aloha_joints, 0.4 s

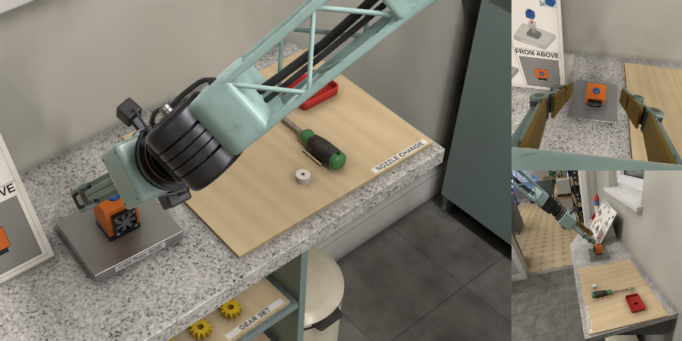R joints 36 49 87 -66 38 -71, 729 -751 158, -3 -68 -74, -100 5 0, 107. Torso joints 146. Base. Camera 1123 78 1053, -44 -56 -70, -78 62 -1
[0.636, 0.849, 1.514, -1.156, 0.659, -1.246, 0.61, 0.146, 0.000, 0.000, 0.000]

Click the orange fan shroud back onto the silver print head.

[0.602, 0.793, 1.538, -1.092, 0.706, -1.284, 0.74, 0.146, 0.000, 0.000, 0.000]
